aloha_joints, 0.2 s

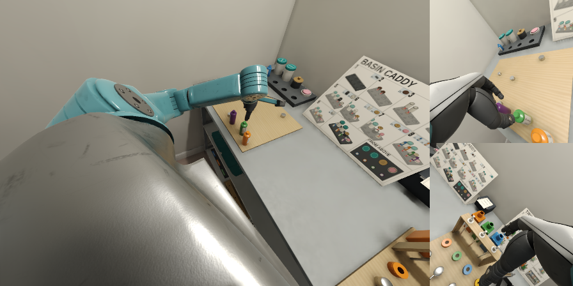R joints 37 60 0 120 60 -98 25, 461 -392 261, 0 -1 -100, 100 0 0, 96, tips 15 -12 123, 21 106 124, 4 106 125. L joints 36 48 -29 126 22 -114 80, 455 340 132, 1 0 -100, -68 -73 0, 26, tips 15 -18 125, 15 -75 125, 7 -44 74. Torso joints 315. Base. Camera 106 59 539, 32 47 -82, 83 -56 0
[0.621, 0.844, -0.507, 2.192, 0.382, -1.981, 1.393, 0.27, 0.015, -0.018, 0.125, 0.015, -0.075, 0.125, 0.007, -0.044, 0.074, 0.644, 1.054, 0.005, 2.087, 1.055, -1.712, 0.441, 1.00, 0.015, -0.012, 0.123, 0.021, 0.106, 0.124, 0.004, 0.106, 0.125, 0.315, 0.000, 0.000, 0.000]

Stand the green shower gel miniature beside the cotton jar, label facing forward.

[0.624, 0.842, -0.574, 2.194, 0.362, -2.006, 1.483, 0.28, 0.014, -0.018, 0.125, 0.015, -0.075, 0.125, 0.007, -0.044, 0.074, 0.640, 1.053, 0.006, 2.087, 1.054, -1.709, 0.440, 1.00, 0.015, -0.012, 0.123, 0.021, 0.106, 0.124, 0.004, 0.106, 0.125, 0.315, 0.000, 0.000, 0.000]
